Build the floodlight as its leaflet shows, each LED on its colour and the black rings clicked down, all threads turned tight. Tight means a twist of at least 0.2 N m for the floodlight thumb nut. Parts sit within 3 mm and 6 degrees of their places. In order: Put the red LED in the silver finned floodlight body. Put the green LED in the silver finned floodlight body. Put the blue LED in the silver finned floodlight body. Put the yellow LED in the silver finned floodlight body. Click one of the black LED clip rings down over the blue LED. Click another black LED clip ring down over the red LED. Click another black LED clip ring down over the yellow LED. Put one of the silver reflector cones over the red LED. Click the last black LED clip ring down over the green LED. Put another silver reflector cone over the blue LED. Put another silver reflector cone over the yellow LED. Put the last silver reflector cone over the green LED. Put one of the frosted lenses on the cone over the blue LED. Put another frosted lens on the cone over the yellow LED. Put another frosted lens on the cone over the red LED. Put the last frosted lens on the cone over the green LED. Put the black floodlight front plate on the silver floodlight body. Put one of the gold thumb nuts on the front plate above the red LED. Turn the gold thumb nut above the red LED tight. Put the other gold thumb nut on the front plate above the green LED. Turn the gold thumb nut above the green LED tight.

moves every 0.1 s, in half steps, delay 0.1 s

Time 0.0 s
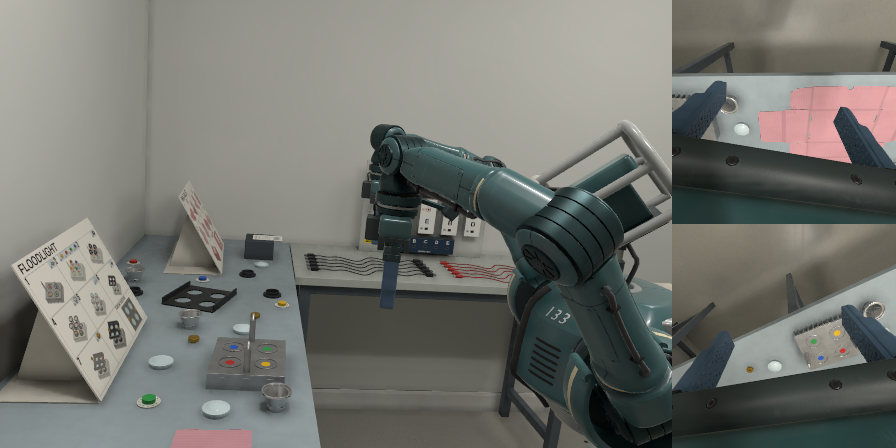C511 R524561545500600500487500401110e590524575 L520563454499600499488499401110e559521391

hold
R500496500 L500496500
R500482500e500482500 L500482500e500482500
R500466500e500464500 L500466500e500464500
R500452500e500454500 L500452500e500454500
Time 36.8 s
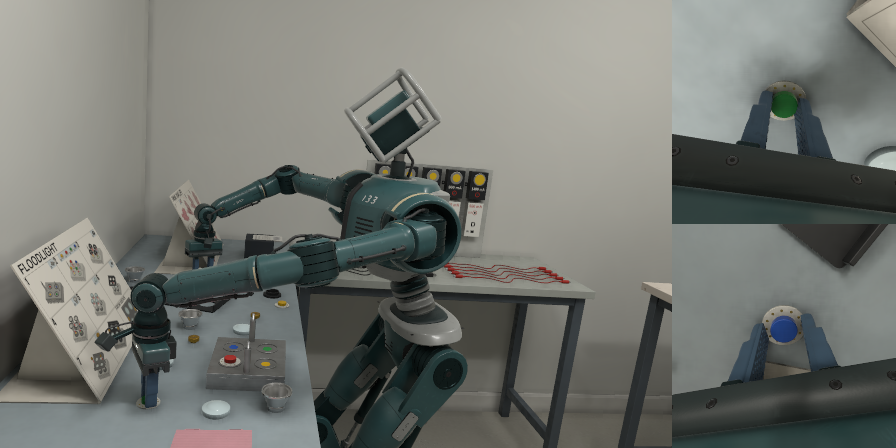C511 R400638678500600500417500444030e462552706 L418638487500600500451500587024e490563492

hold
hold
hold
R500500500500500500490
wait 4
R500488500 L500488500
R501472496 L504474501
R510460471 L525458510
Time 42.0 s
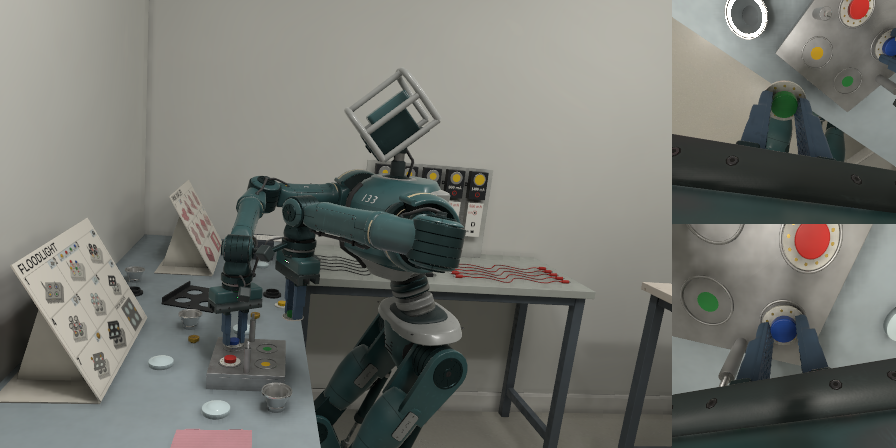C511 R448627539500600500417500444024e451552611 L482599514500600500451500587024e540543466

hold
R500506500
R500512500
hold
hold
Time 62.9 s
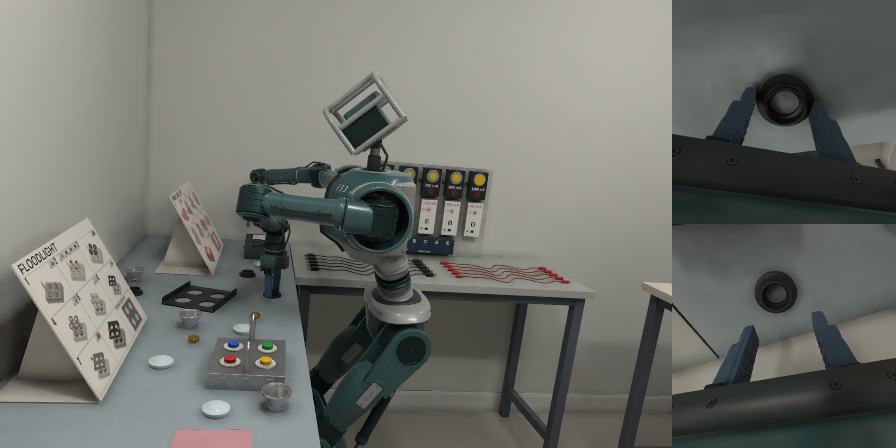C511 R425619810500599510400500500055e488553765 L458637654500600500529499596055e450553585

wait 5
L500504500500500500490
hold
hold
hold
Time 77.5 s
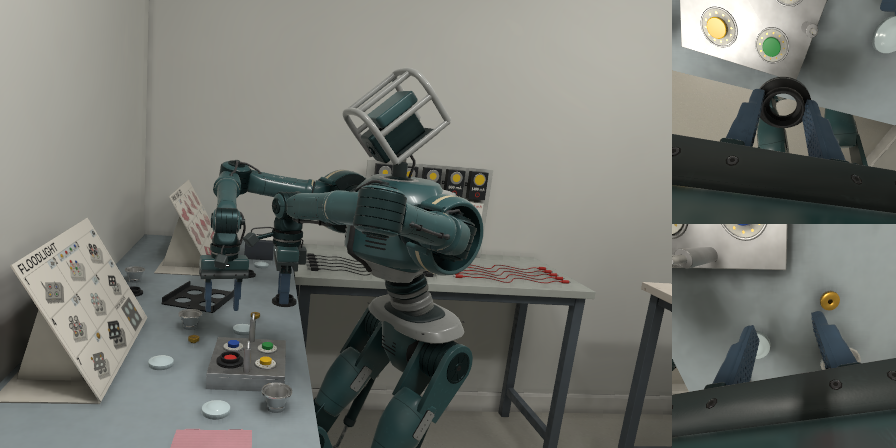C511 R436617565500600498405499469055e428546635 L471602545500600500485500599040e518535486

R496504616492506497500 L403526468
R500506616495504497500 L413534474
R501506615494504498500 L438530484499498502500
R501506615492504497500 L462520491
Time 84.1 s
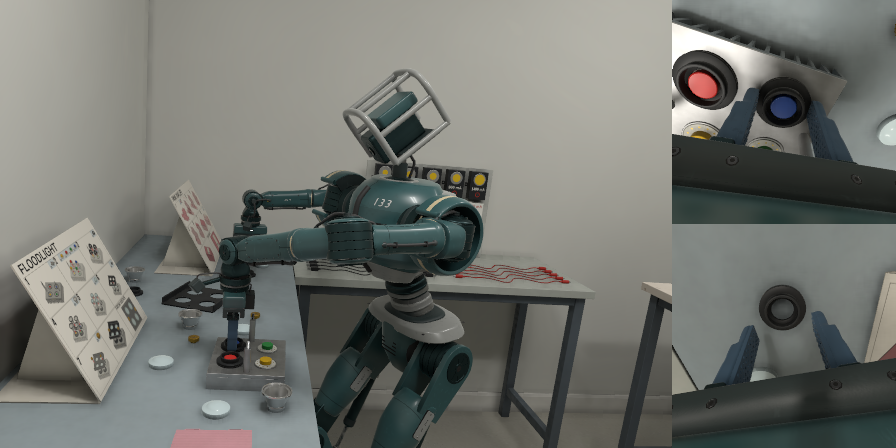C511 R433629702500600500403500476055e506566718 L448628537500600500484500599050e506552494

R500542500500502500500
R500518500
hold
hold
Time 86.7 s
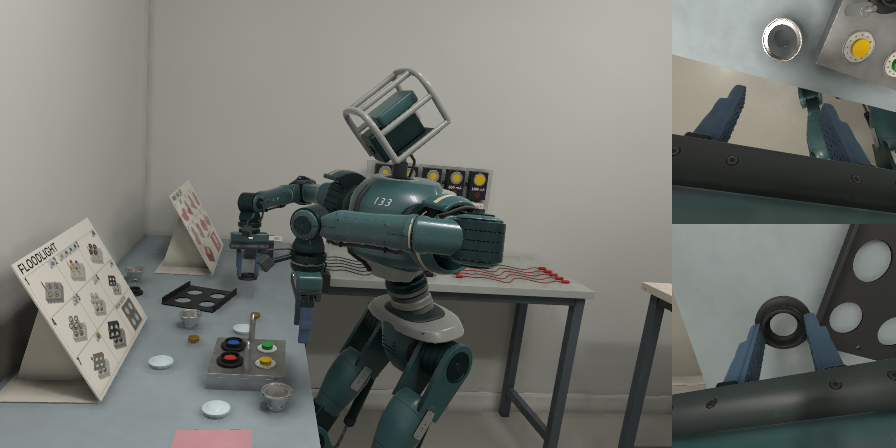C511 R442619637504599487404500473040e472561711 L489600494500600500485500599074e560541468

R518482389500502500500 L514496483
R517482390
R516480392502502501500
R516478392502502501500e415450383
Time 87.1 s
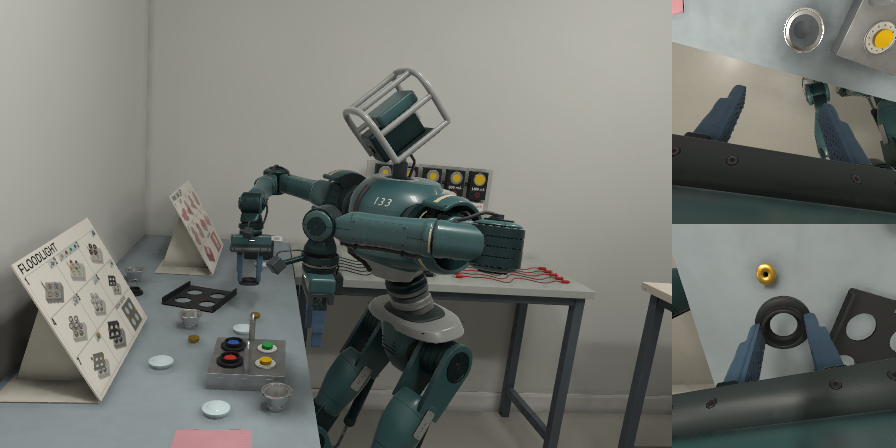C511 R445615614504599487404500473040e449552696 L493599489500600500485500599074e565542467

R519478392504502501500e427448370
R523476392504502501500e442452368
R529476394504502501500
R531476398504502501500
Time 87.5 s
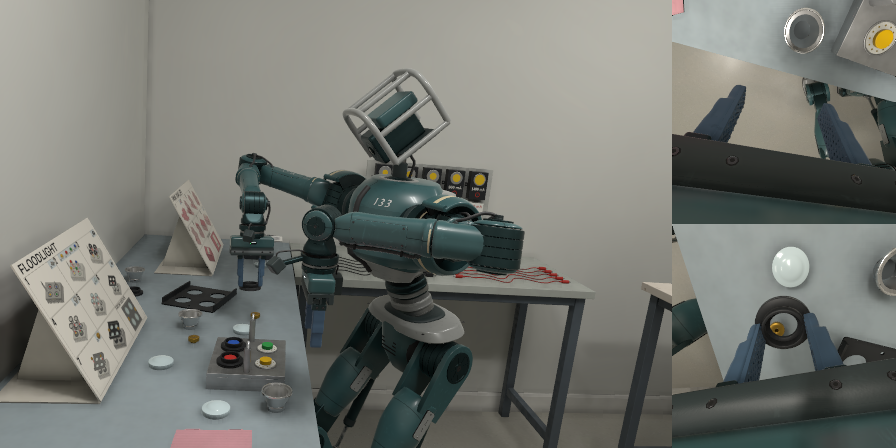C511 R449611592503599490403500475040e434542669 L493599489500600500485500599074e565542468

R534480397506502502500
R535482396
R535488396504500501500e507478374
R534494394504500501500e514488376
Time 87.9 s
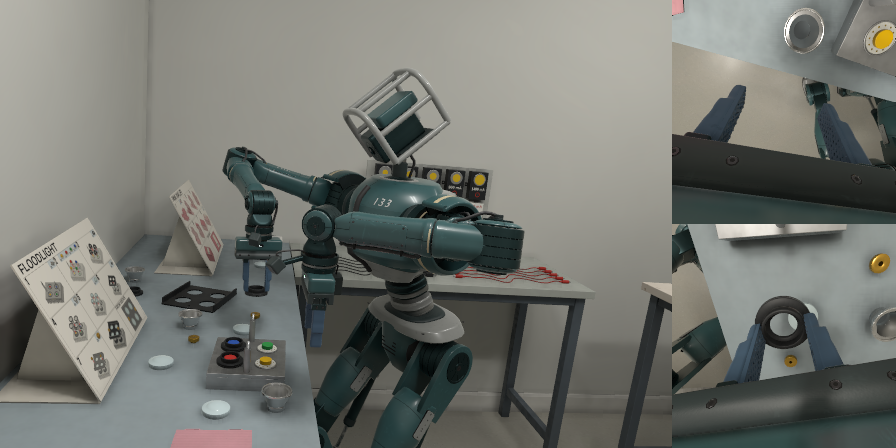C511 R456606570502600494403500476040e430536642 L493599489500600500485500599074e565542468

R530500392503500502500e522498379
R529504391503500502500e528504388
R526510392
R525514393502500501500
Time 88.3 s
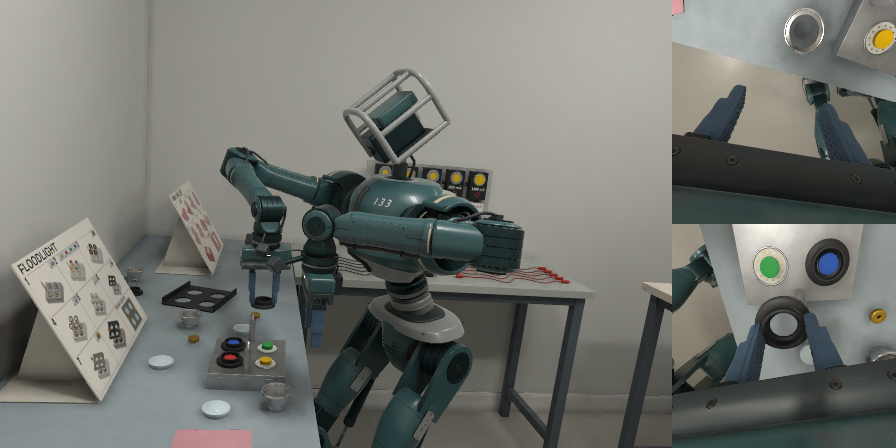C511 R462606548501600498403500476040e434535616 L493599489500600500484500599074e565542468

R523516399
R518516410500500500500
R510514432
R505508457
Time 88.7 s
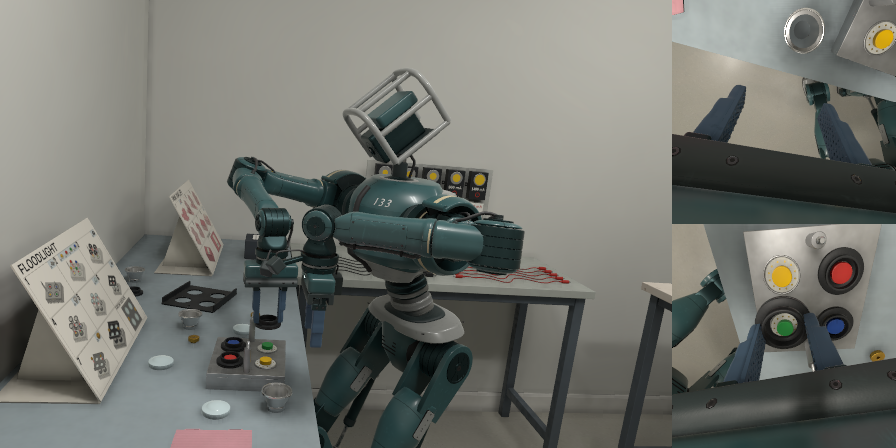C511 R467609527500600500403500477040e443540596 L493599489500600500485500599074e565542468

R501504481499500502500
R499502494
hold
hold
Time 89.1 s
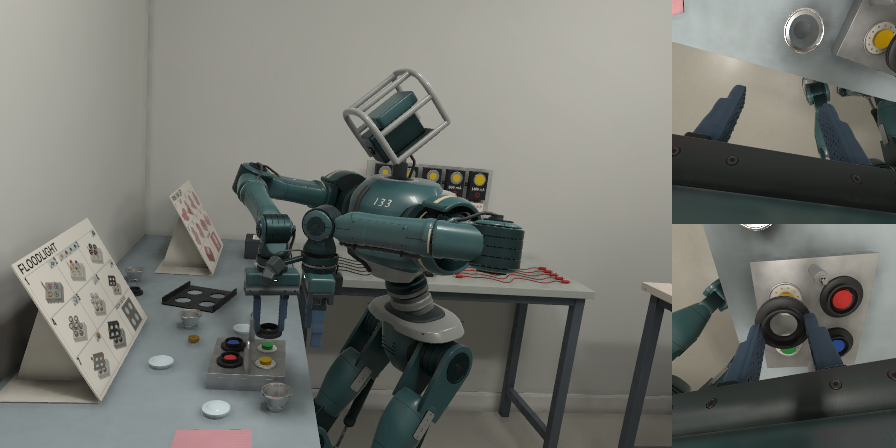C511 R468610521500600500403500477040e447542591 L493599490500600500485500599074e565542468

hold
hold
R498512499
R497526501
R497548501
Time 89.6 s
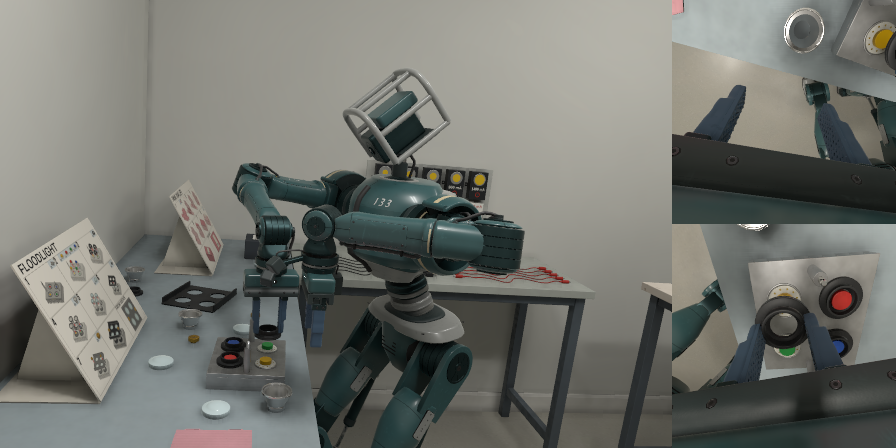C511 R468612521500600500403500477040e447542591 L493599490500600500484500599074e565542468

R499562502
R500556500
R500538500
R500518500500500500500
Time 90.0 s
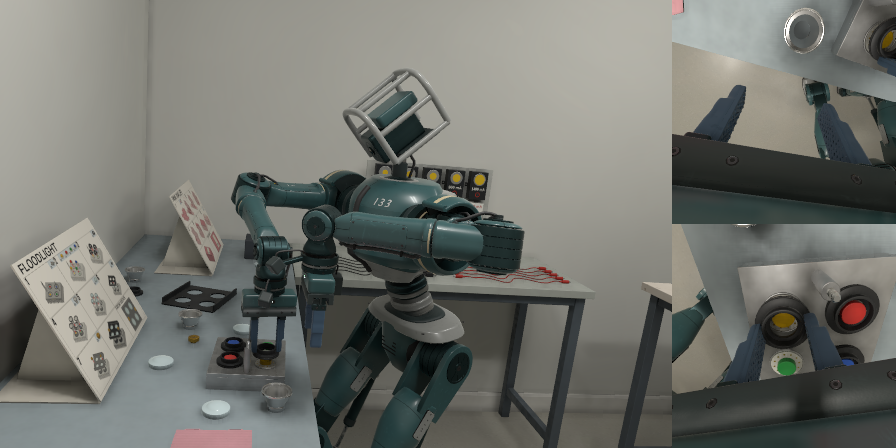C511 R468623521500600500403500477040e446548590 L493599489500600500484500599074e565542468

R500506500
hold
hold
R502510501
R503518499
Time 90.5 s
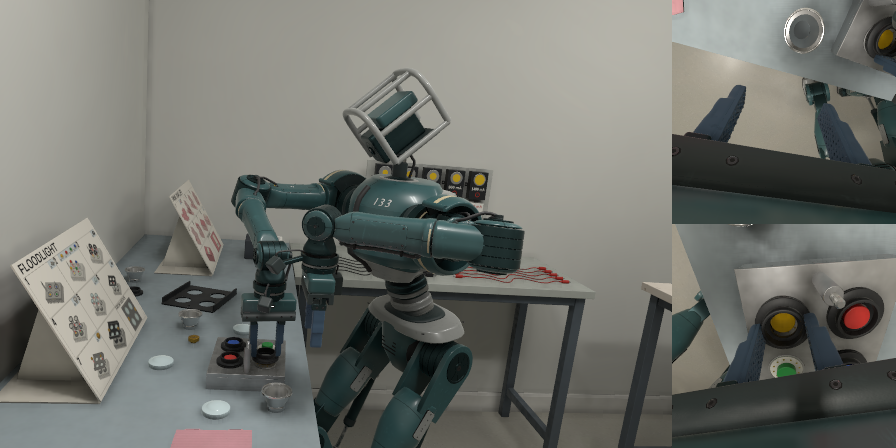C511 R468625521500600500403500477040e447549590 L493599489500600500484500599074e565542468

R503516499
R500506500
hold
hold
R500508500
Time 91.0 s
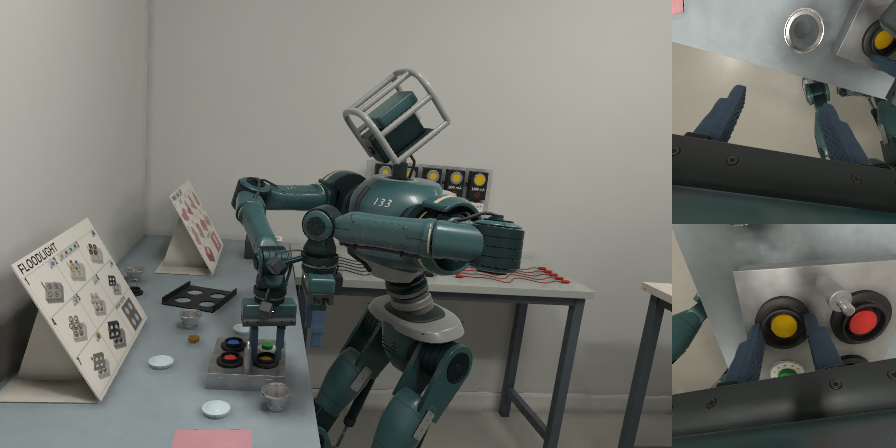C511 R468627521500600500403500477040e447551590 L493599490500600500484500599074e565542468

R500516500
R500520500
R500524500 L500502500
R500514500
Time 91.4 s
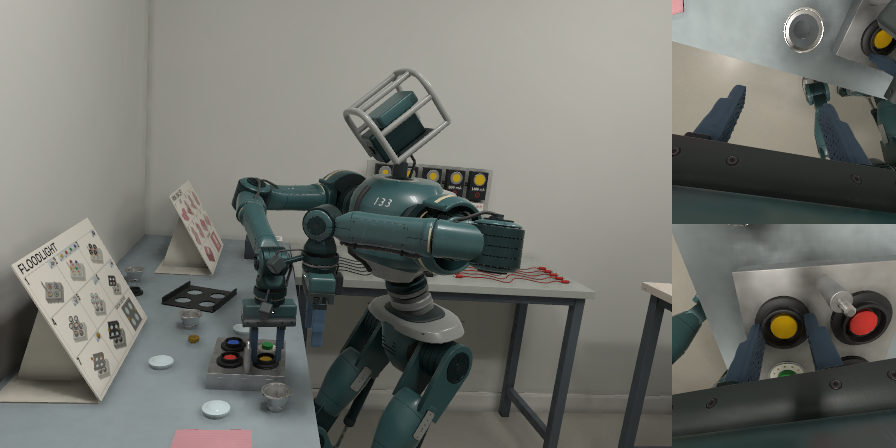C511 R468628521500600499403499477040e447551589 L493599490500600500485500599074e565542468

R500502500
R500500500
hold
hold
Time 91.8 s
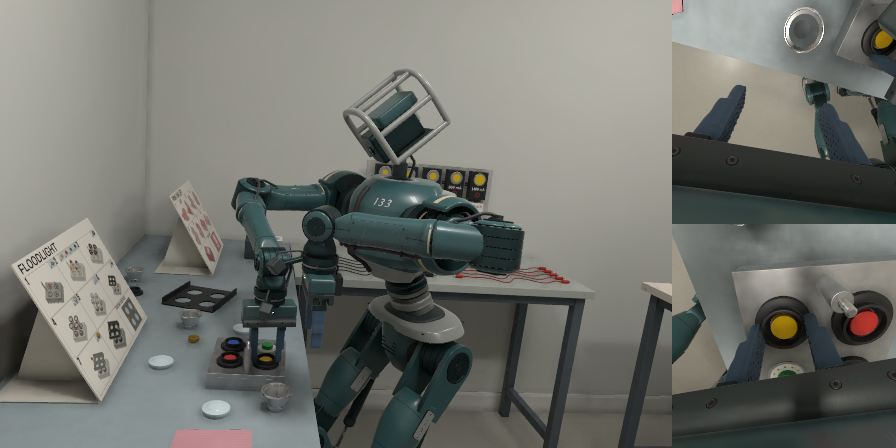C511 R468628521499600500403499477040e447551589 L493599490500600500485500599074e565542468

hold
R500500500501500498510
hold
hold
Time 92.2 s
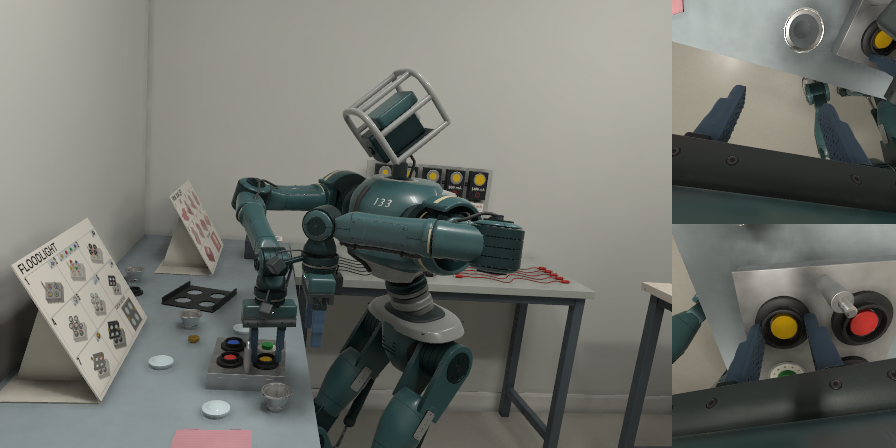C511 R468628521499600500403499477045e447551589 L493599490500600500484500599074e565542468

hold
hold
hold
R500486500 L493508500
R493472503500500500504 L482518502
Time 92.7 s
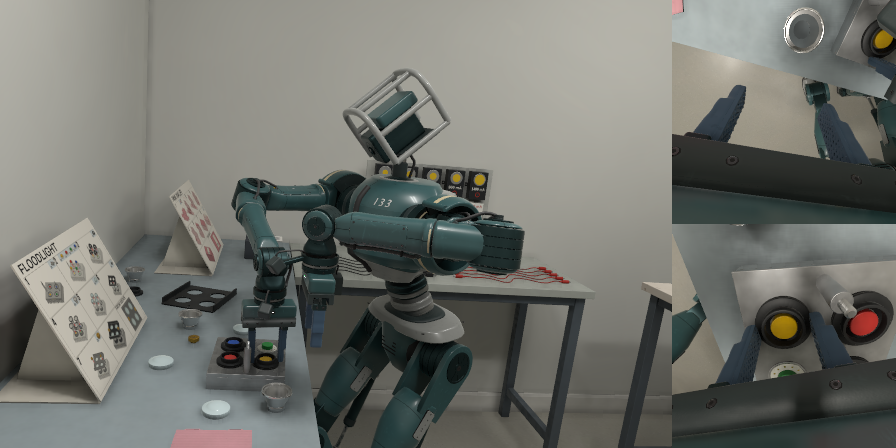C511 R468628521500600500403500477050e447551589 L493599490500600500484500599074e565542468

R466466521 L466534503
R436472544502500501500 L451546505e449502504
R413476559 L444554508500498500500
R407480565503502499500e459476571 L445552506
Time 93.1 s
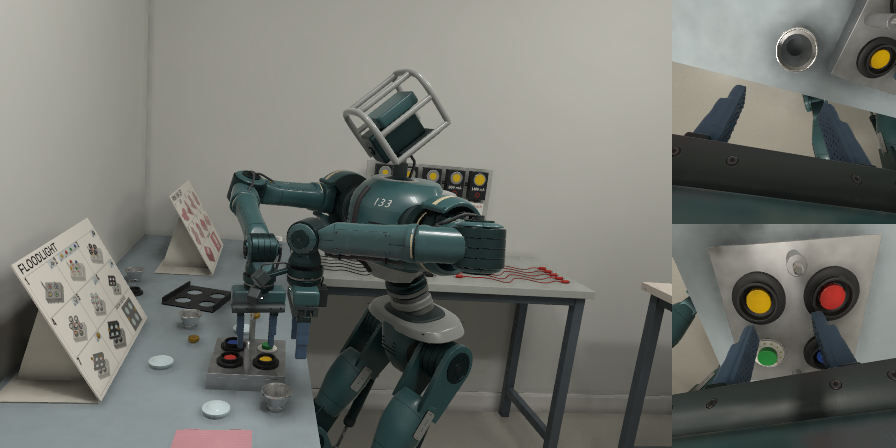C511 R459621527499600500403499477054e443547595 L485607490500600500485500599074e558543468

R406480566e462480573 L459540503
R406482569503500499500 L474524502
R411486577503500502500 L489510502
R415490582503500502500
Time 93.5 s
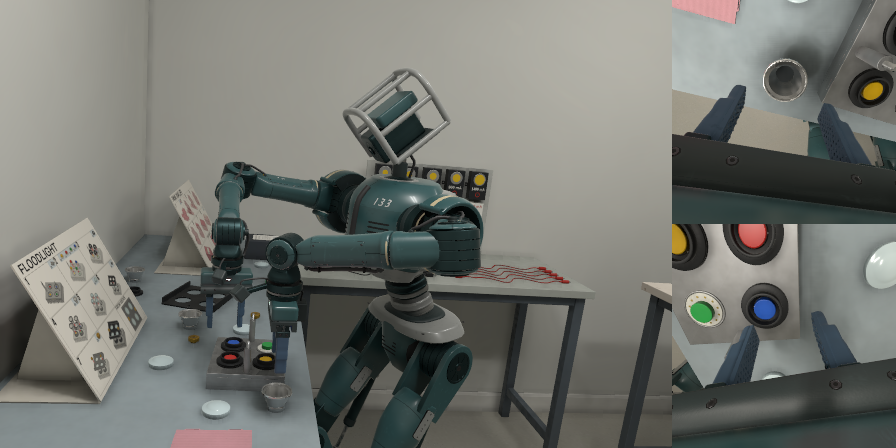C511 R440617541500600502403500477054e434544610 L478614491500600500484500599074e548545469

R421494584 L500500500
R421500587504500501500
R422502589
R422502589e492496575
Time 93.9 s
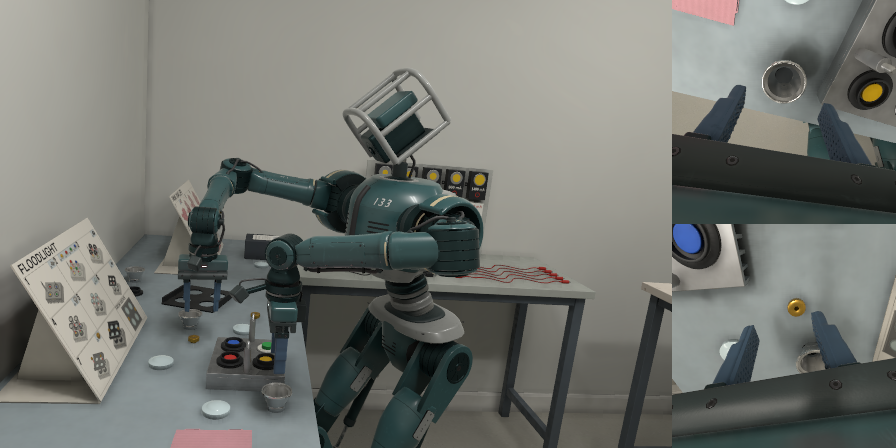C511 R423616559499600504403500477054e429543627 L478614491500600500484500599074e548545469

R422502589502498501500
R421500587
R420502588503500502500
R420504588
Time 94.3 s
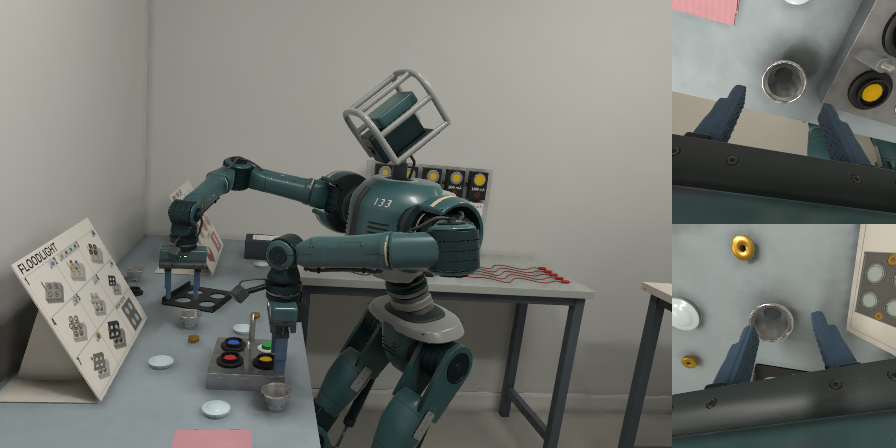C511 R407617578499600505403500477054e428543643 L478614491500600500484500599074e548545469

R421504587
R422504589503500499500
R423504588
R424506589502500501500e506502531
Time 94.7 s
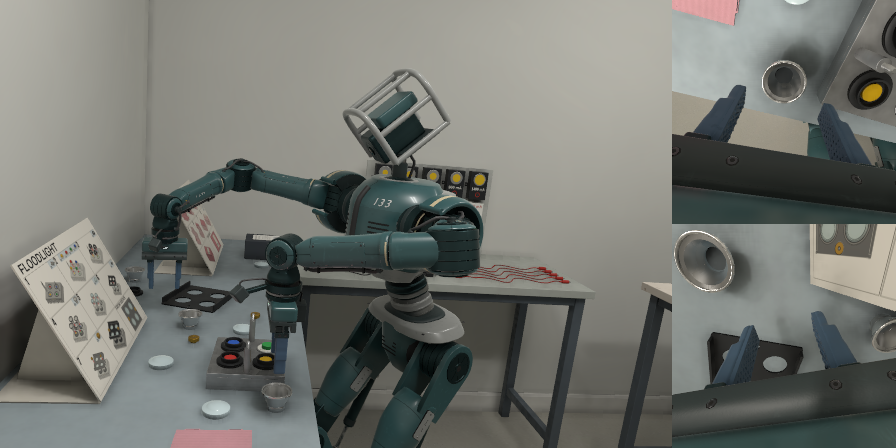C511 R390618597499600507403501477054e429546654 L478614491500600500484500599074e548545469

R424506589e503506524
R422504589503500502500e503510517
R423504591e500512507
R424504589
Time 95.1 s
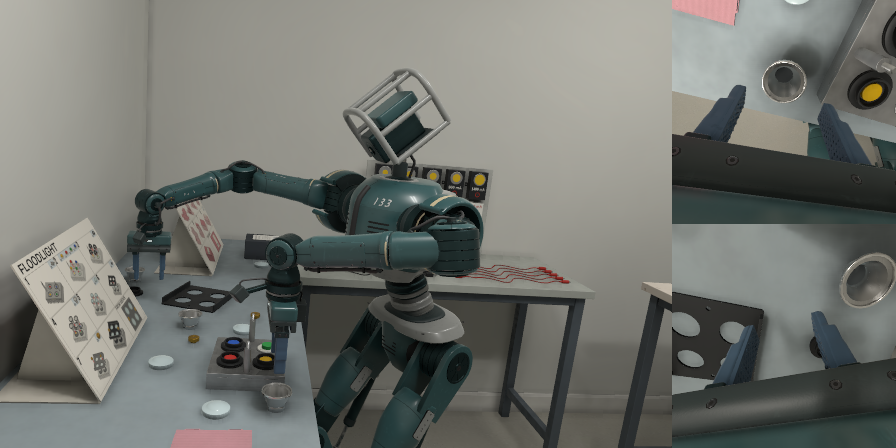C511 R374619615499600508403501477054e430548660 L478614491500600500484500599074e548545469

R428504584
R434504576502500501500
R450502555
R468502536
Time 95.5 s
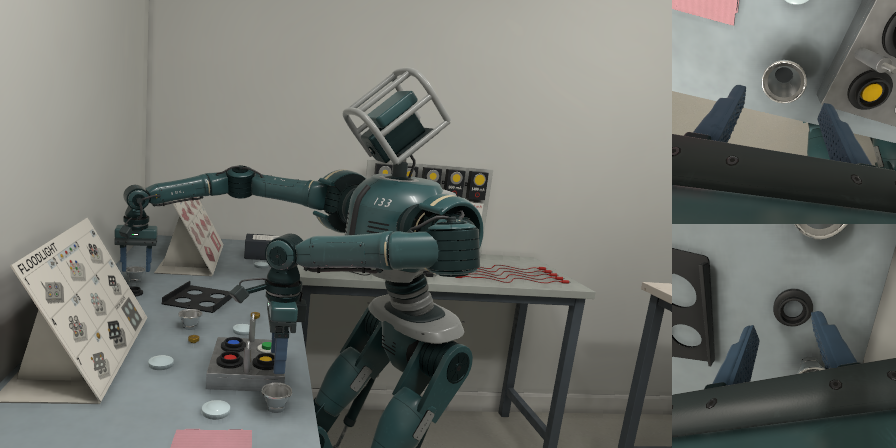C511 R360619633499600509403501477054e429551658 L478614491500600500484500599074e548545469

R486500517
R495500507501500503500
hold
R500500500502500501500
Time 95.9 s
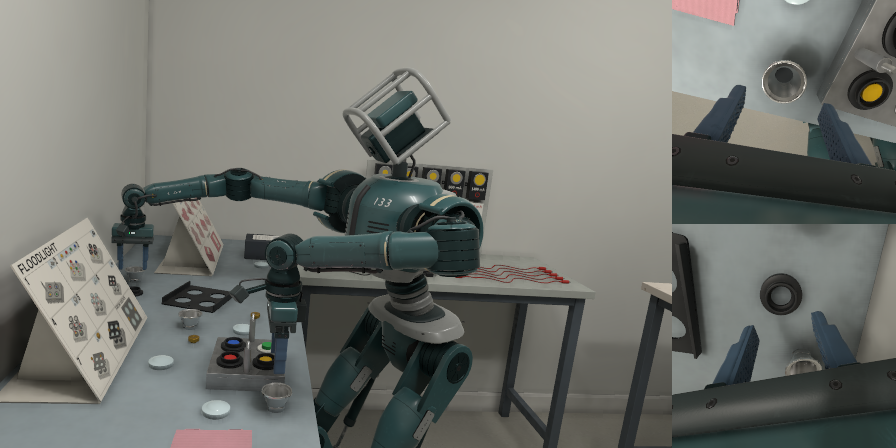C511 R357619636498600509403500477054e428553655 L478614491500600500484500599074e548545469

L500502500
L500510500
L502522501
L504544501
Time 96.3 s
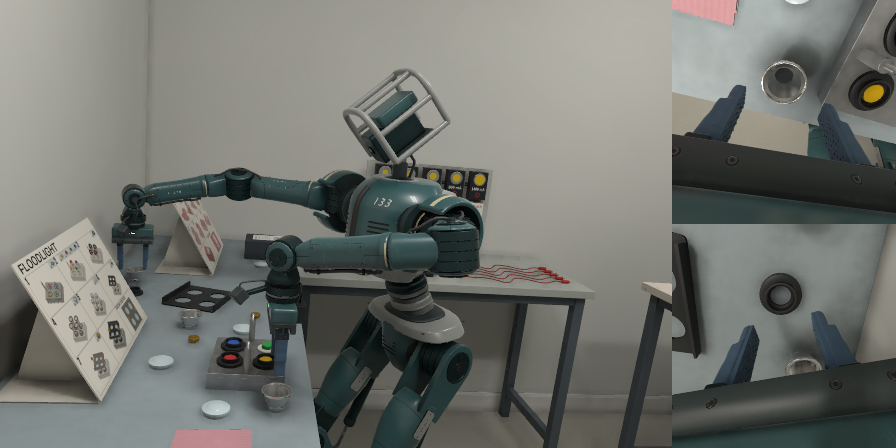C511 R357619636498599510403500477054e428553655 L478616491500600500484500599074e548545469

L504562501
L504566501
L502558501
L499540502
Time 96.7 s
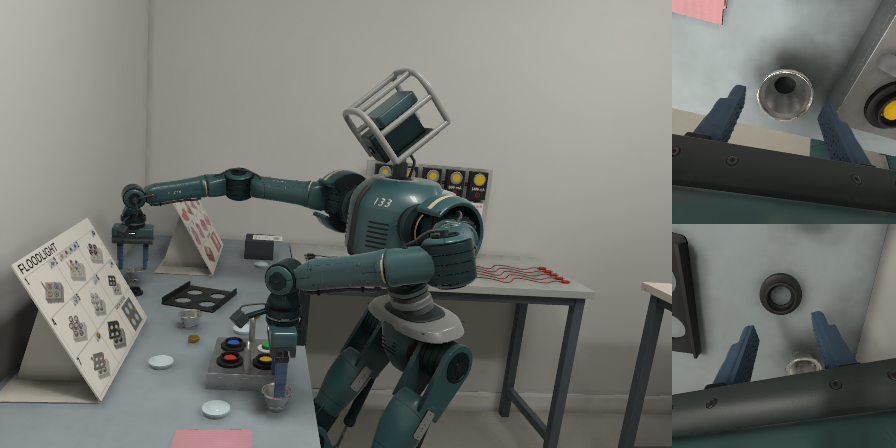C511 R357619636498599510403500477054e428553655 L479628491500600500484500599074e547550469

L500526500
L500512500
hold
hold
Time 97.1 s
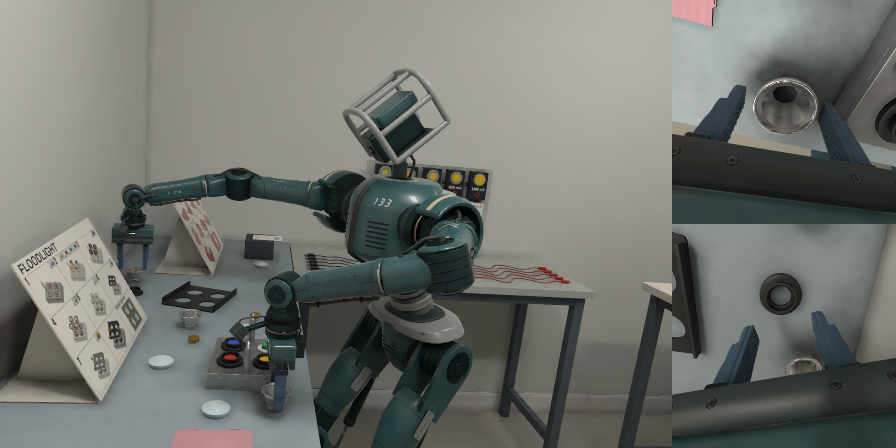C511 R357619636498599510403500477054e428553655 L479632491500600500484500599074e546553469

L500500500
L500500500500500500477
hold
hold
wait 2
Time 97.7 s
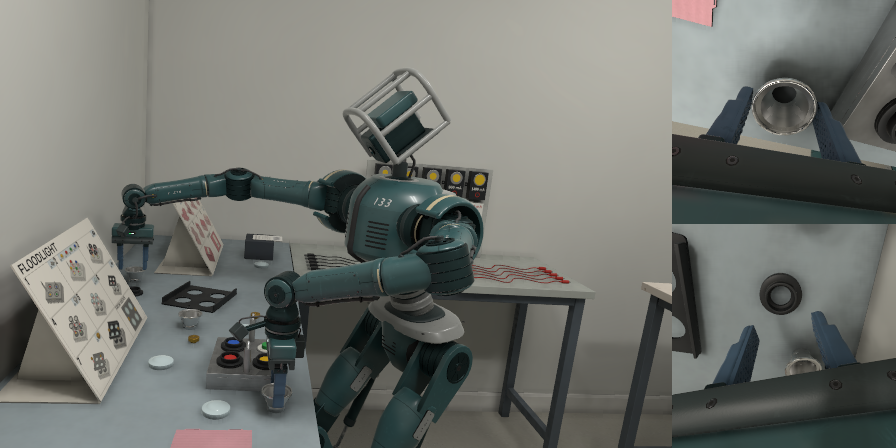C511 R357619636498599510403500477054e428553655 L479632492500600500484500599059e546553469

hold
hold
L500500500500500500490
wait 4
R500516500
R501538498
R503564499
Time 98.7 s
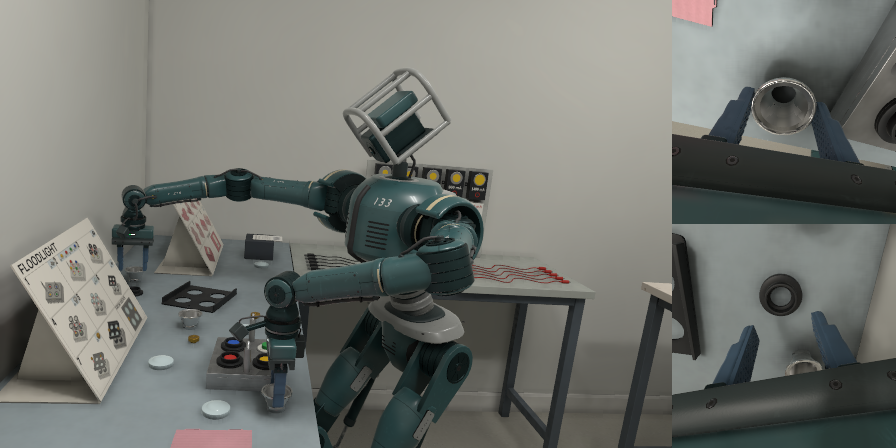C511 R357622636498599510403500477054e428553655 L479632492500600500484500599058e546553469

R503578499
R502566501
R500542500
R500518500
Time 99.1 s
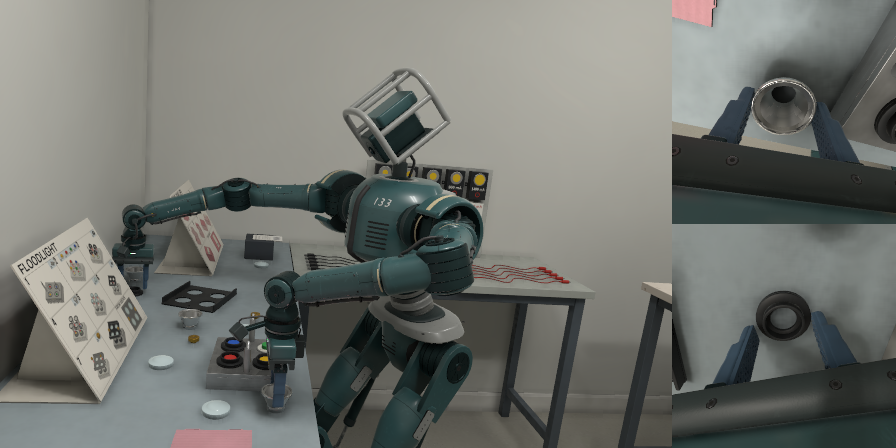C511 R358635636498599510403500477054e428560653 L479632492500600500484500599058e546553469

hold
hold
hold
R500500500500500500478
hold
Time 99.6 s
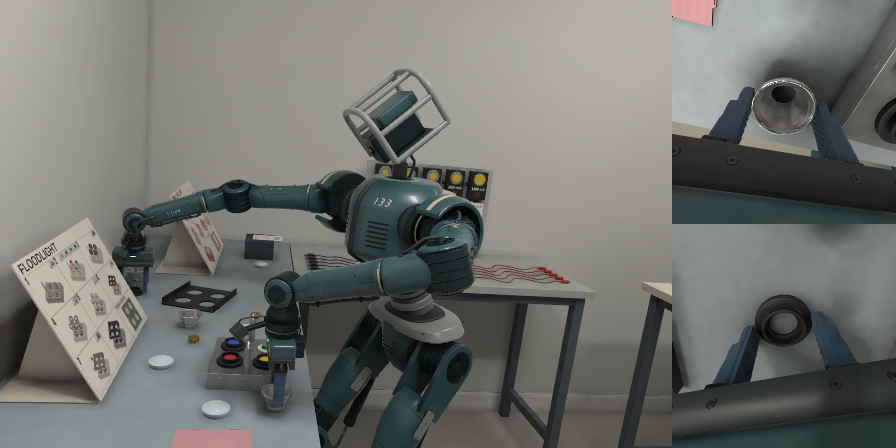C511 R358636636498599510403500477054e428562652 L479632491500600500484500599058e546553469

hold
hold
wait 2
R500486500500500500490 L500490500
R505472496 L498476499
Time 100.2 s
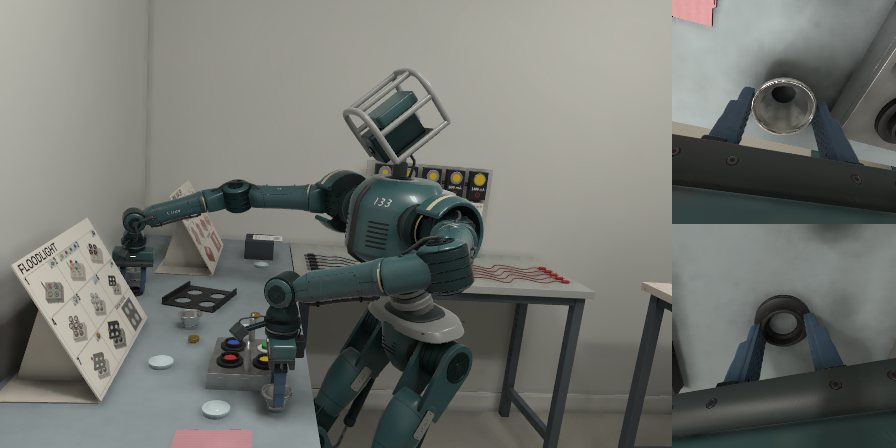C511 R358636636498599510403500476040e428561652 L479632492500600500484500599058e546553469

R530466474 L487454498
R557468449 L473438496
R578472432 L458426493499502502500
R586474428e508464530 L449420489e472466512
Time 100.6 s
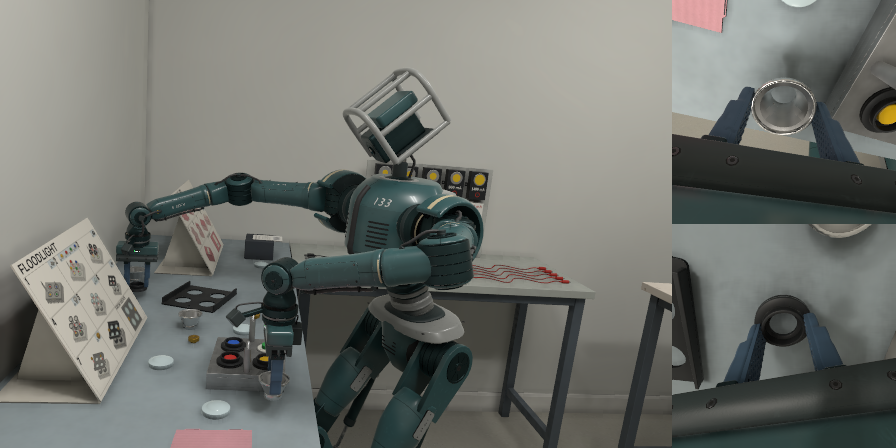C511 R364631631497599510403499476040e429556659 L476624491500600500484500599058e545550469

R588476425e506468516 L440420488e460462519
R589476423e504472505 L437426486
R589476423499500497500 L437436486
R589476423 L444446486500500500500
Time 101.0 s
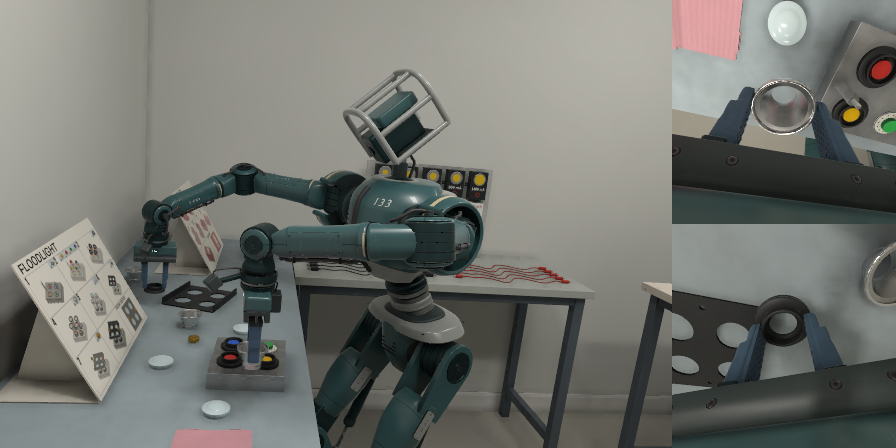C511 R382625615497599510403499477040e431549663 L464608488499600500484500599058e537543473

R588476422 L457462488
R588476422 L474478492
R589476423 L488492497500500500500
R589476423
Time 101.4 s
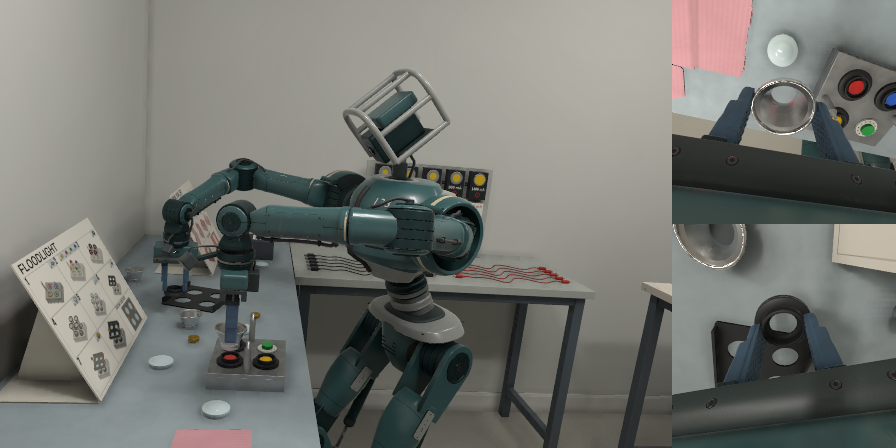C511 R400620599497600509403499477040e430546660 L455599486500600500484500599058e530540477

R588476425e495476448
R588474425 L500500500
R588474425
R588474425
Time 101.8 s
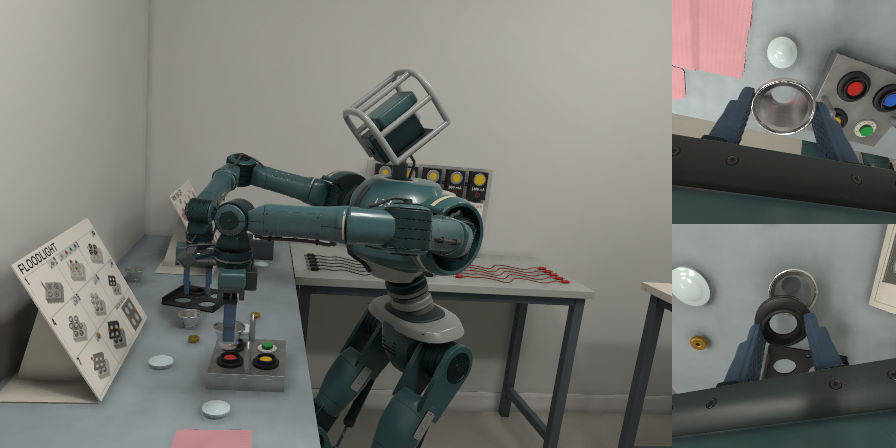C511 R418615583497600509403499477040e429541649 L455599486500600500484500599058e529540477

R588476425
R588476425501500498500
R586476423e513480417
R586478423e519478416
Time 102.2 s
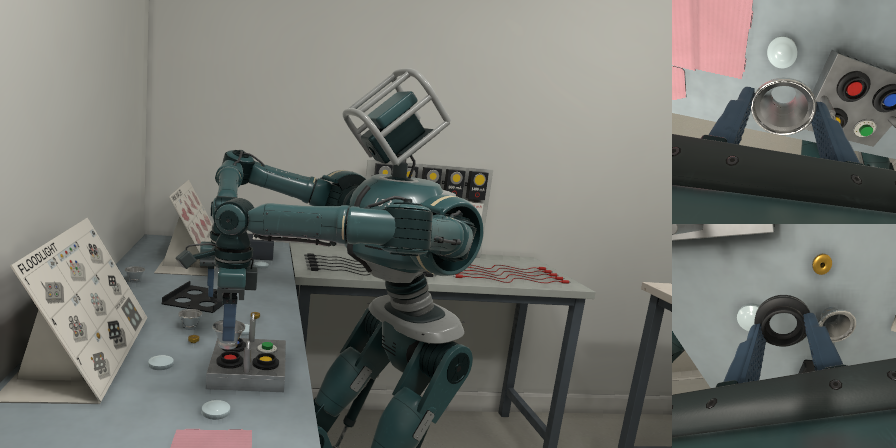C511 R437610567497600510403500477040e429538634 L455599486500600500484500599058e529540477

R586480423
R588484425
R581500427
R574514434
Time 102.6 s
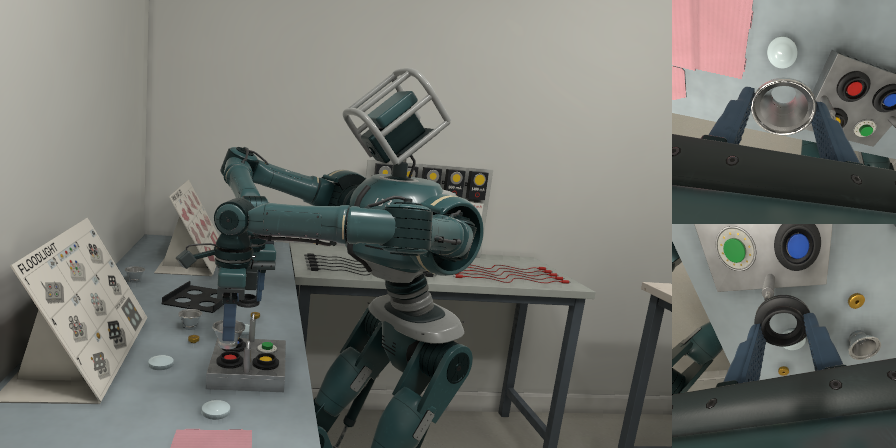C511 R455606551497599510403500477040e435534615 L455599486500600500484500599058e529540477

R554522452
R532522471 L500500500
R512514489
hold
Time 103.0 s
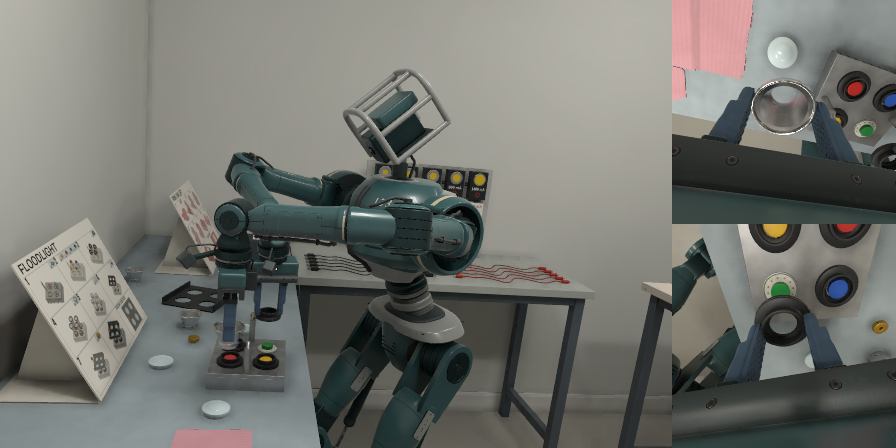C511 R466609540497600510403500477040e440537602 L455599486500600500484500599058e529540477

hold
hold
R498512499
R498528499
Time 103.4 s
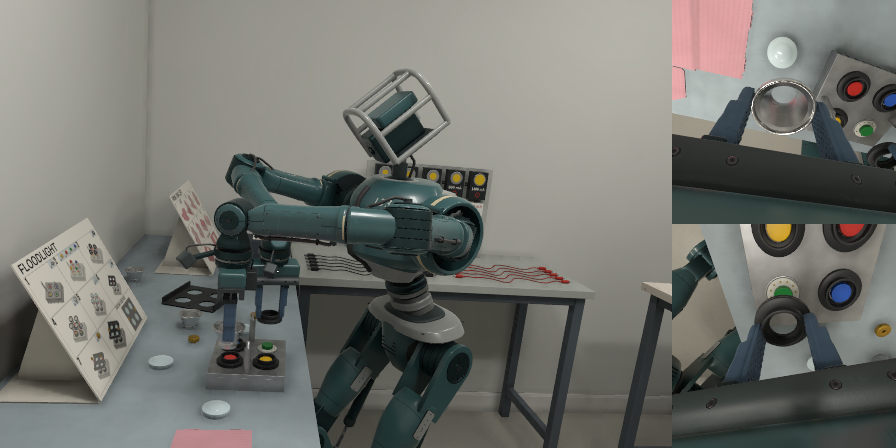C511 R467610540498600509403500477040e440537602 L455599486500600500484500599058e529540477

R497550501
R497562501
R500558500
R501538498
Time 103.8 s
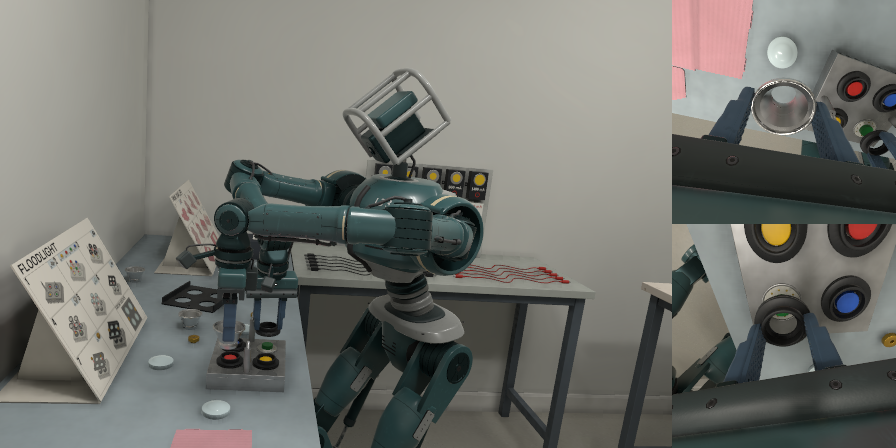C511 R466619540498600510403500477040e440542601 L455599486500600500484500599058e529540477

R500518500
R500506500
hold
hold
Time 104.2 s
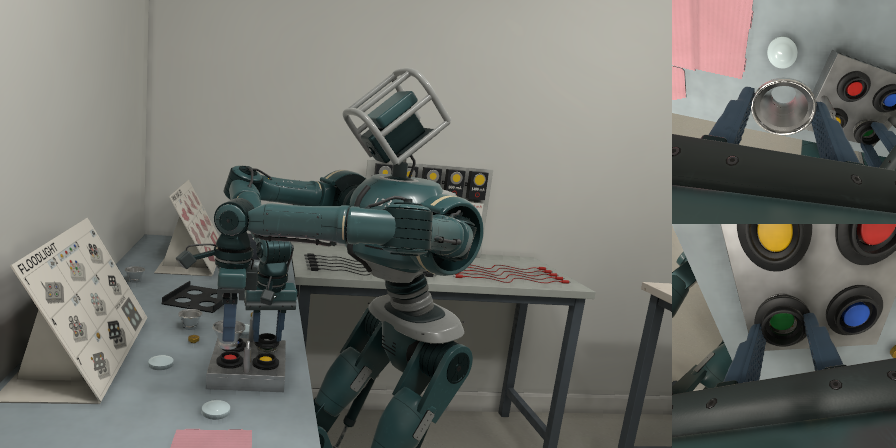C511 R466624540497600509403500477040e440545600 L455599486500600500484500599058e529540477

R502510501
R502518501
R502516501
hold
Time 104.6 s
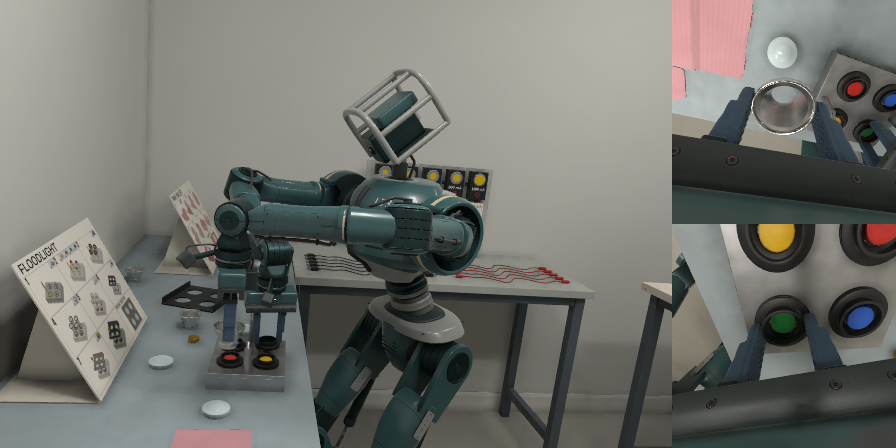C511 R467626540498600509403500477040e440546599 L455599486500600500484500599058e529540477

hold
hold
R500506500
R500514500
R500520500
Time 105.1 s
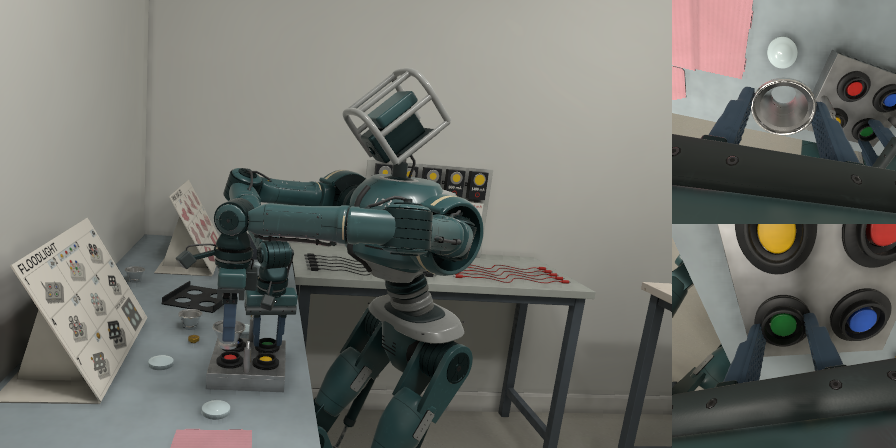C511 R467627540497600509403500477040e440547599 L455599486500600500484500599058e529540477

R500524500
R500514500
R500502500
R500500500501500498500
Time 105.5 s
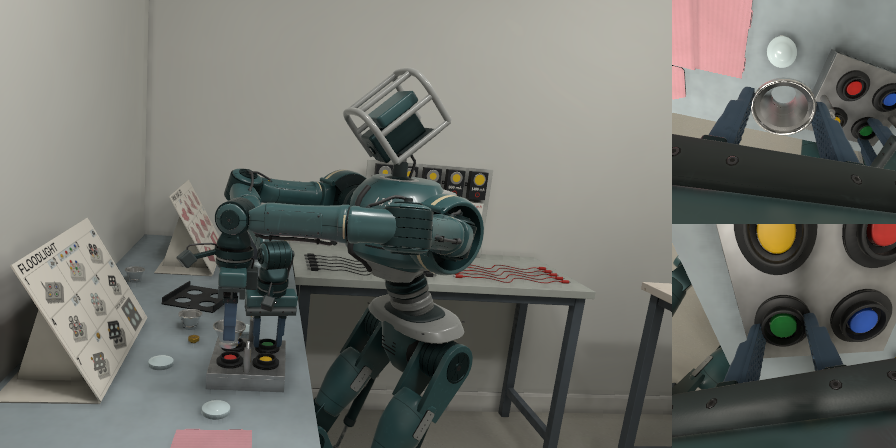C511 R467628540497600509403499477040e440547599 L455599486500600500484500599058e529540477

hold
hold
hold
R500500500501500498510
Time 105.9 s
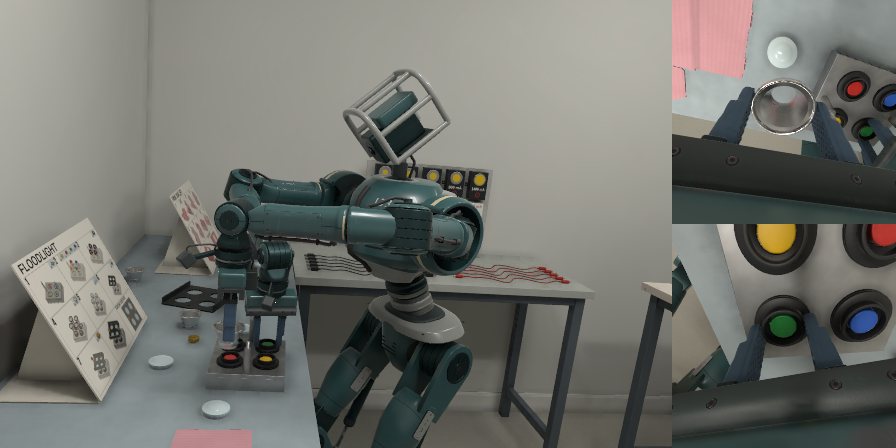C511 R467628540497600509403499477040e440547599 L455599486500600500484500599058e529540477

hold
hold
hold
hold
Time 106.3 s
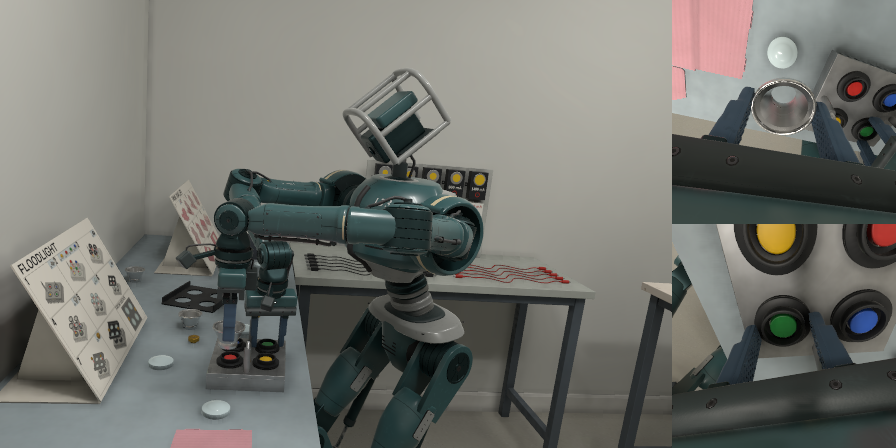C511 R467628540497600509403500477050e440547599 L455599486500600500484500599058e529540477

hold
R500486500
R495472504500500500524e499476509 L499500502
R474462521500496500500 L495502511501502503500
R448462540498490499500 L490502525499504504500
